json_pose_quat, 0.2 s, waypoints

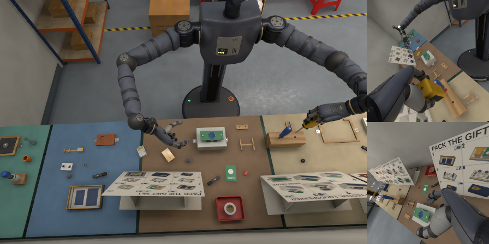R 560 -255 1052, -41 83 -38, 87 23 -44, 76, tips 15 2 124, 24 92 126, 6 92 125, -10 40 66, -22 39 59. L 542 339 1107, -3 2 -100, 9 100 1, 36, tips 11 -21 124, 23 -72 126, 6 -71 126, -10 -43 56, -22 -42 51. Base. Camera 934 -242 1961, -43 -1 -91, 4 100 -3
{"right": {"position": [0.560, -0.255, 1.052], "rotation": [0.530, -0.600, -0.577, -0.165], "gripper": 0.076, "thumb": [0.015, 0.002, 0.124], "index": [0.024, 0.092, 0.126], "middle": [0.006, 0.092, 0.125], "ring": [-0.010, 0.040, 0.066], "little": [-0.022, 0.039, 0.059]}, "left": {"position": [0.542, 0.339, 1.107], "rotation": [0.016, -0.043, -0.999, -0.008], "gripper": 0.036, "thumb": [0.011, -0.021, 0.124], "index": [0.023, -0.072, 0.126], "middle": [0.006, -0.071, 0.126], "ring": [-0.010, -0.043, 0.056], "little": [-0.022, -0.042, 0.051]}, "base": [0.000, 0.000, 0.000]}

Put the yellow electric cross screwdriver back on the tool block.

{"right": {"position": [0.559, -0.255, 1.053], "rotation": [0.534, -0.596, -0.578, -0.163], "thumb": [0.015, 0.001, 0.124], "index": [0.024, 0.092, 0.125], "little": [-0.021, 0.039, 0.058]}, "left": {"position": [0.550, 0.349, 1.081], "rotation": [0.015, -0.057, -0.998, -0.014], "gripper": 0.022, "thumb": [0.018, -0.056, 0.112], "index": [0.022, -0.051, 0.120], "middle": [0.005, -0.053, 0.119], "ring": [-0.010, -0.043, 0.055]}}
